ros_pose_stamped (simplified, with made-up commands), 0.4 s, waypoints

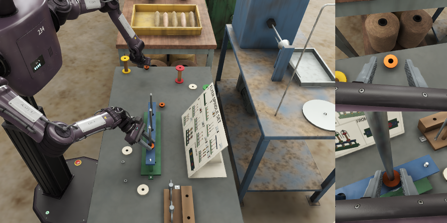R 518 49 109, 73 0 -69, -1 -100 0, 33. L 263 700 65, -2 71 -71, 100 4 1, 52. Base. Camera 789 -677 1124, -18 67 -72, 96 27 2
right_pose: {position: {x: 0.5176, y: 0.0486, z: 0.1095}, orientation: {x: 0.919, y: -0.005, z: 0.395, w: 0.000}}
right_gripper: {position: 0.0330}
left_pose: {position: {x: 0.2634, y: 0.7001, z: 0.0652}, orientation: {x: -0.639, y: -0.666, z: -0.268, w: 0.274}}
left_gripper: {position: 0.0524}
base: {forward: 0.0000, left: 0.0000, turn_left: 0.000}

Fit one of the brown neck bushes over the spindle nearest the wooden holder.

right_pose: {position: {x: 0.5150, y: 0.0478, z: 0.0989}, orientation: {x: 0.923, y: -0.003, z: 0.386, w: 0.000}}
right_gripper: {position: 0.0001}
left_pose: {position: {x: 0.2652, y: 0.7005, z: 0.0644}, orientation: {x: -0.640, y: -0.666, z: -0.267, w: 0.275}}
base: {forward: -0.0001, left: 0.0001, turn_left: 0.000}
